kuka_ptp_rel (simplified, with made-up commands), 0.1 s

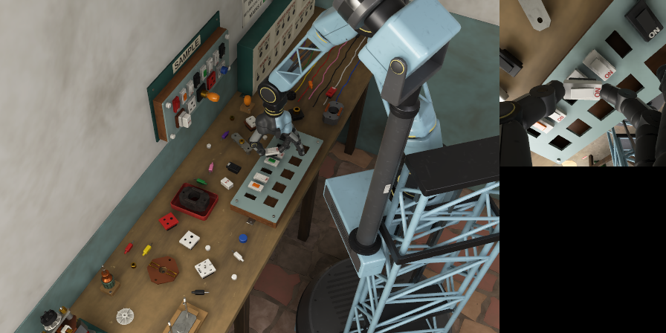R joints -42 21 0 130 0 29 135, 415 323 894, 0 0 -100, -5 -100 0, 41, tips 0 -34 175, 30 97 176, 0 31 178, -30 94 176. Torso joints 463. Camera -799 734 2347, 61 -17 -77, -26 -97 1

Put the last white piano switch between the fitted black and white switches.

PTP_REL {A1 -0.03, A2 0.21, A3 -1.92, A4 -0.19, A5 1.14, A6 0.14, A7 5.27}
GRIP(26.3)
